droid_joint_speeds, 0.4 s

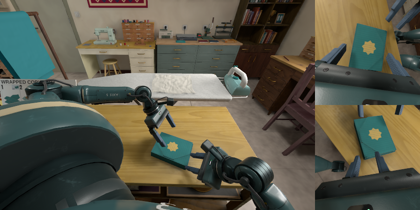R joints 34 10 -60 106 -130 70 -40, 353 138 76, 4 69 -72, 93 23 27, 40. L joints 16 79 -31 116 -78 58 -49, 382 278 94, 15 -56 -82, -94 -33 4, 110. Torso joints 418. Base. Head 44 38. Camera 91 60 538, 56 55 -62, 70 -72 0

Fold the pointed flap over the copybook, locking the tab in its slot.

[0.13, 0.03, 0.27, 0.16, 0.08, 0.54, 0.70, 0.11, -0.09, 1.03, -0.26, -0.03, 1.24, -0.39, -1.09, 0.00, 0.000, 0.000, 0.000, 0.000, 0.00, 0.00]
